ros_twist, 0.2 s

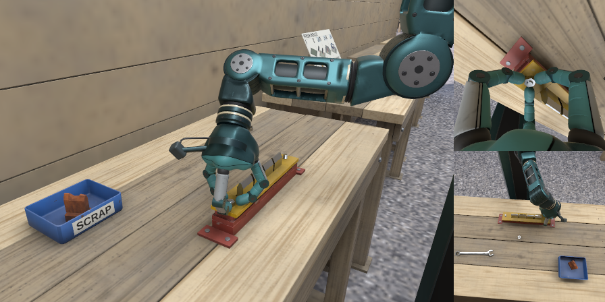R 371 31 46, 0 -1 -100, -18 -98 1, 20, tips 0 -18 136, 16 9 136, -16 9 136. Base. Camera 301 563 389, 13 -91 -40, -99 -15 1

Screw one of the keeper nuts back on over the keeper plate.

twist: {linear: {x: 0.002, y: -0.002, z: 0.000}, angular: {x: 0.01, y: 0.03, z: 1.18}}
gripper: {position: 0.000}
thumb: {thumb_x: 0.000, thumb_y: 0.032, thumb_z: -0.021}
index: {index_x: -0.042, index_y: -0.021, index_z: -0.029}
middle: {middle_x: 0.039, middle_y: -0.023, middle_z: -0.029}
cmd_vel: {linear: {x: 0.000, y: 0.000}, angular: {z: 0.00}}
